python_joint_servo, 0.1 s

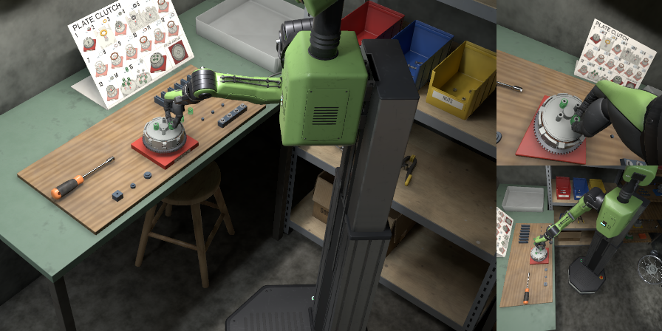R joints -9 31 125 -91 71, 415 -333 965, 14 10 -99, 56 -83 0, 3, tips 15 34 124, 16 61 125, 6 44 66, -10 42 58. Torso joints 826. Base. Camera 318 1284 2317, -6 -72 -69, -100 5 4
arm.servo_j([-0.157, 0.538, 2.184, -1.588, 1.243])
arm.gripper.move(0.003)
arm.move_thumb(0.015, 0.034, 0.124)
arm.move_index(0.016, 0.061, 0.125)
arm.move_middle(0.006, 0.044, 0.066)
arm.move_ring(-0.010, 0.042, 0.058)
torso.move(0.826)
base.move(0.000, 0.000, 0.000)

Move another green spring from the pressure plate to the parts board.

arm.servo_j([-0.143, 0.542, 2.201, -1.626, 1.253])
arm.gripper.move(0.000)
arm.move_thumb(0.016, 0.041, 0.123)
arm.move_index(0.016, 0.054, 0.123)
arm.move_middle(0.006, 0.044, 0.065)
arm.move_ring(-0.010, 0.041, 0.058)
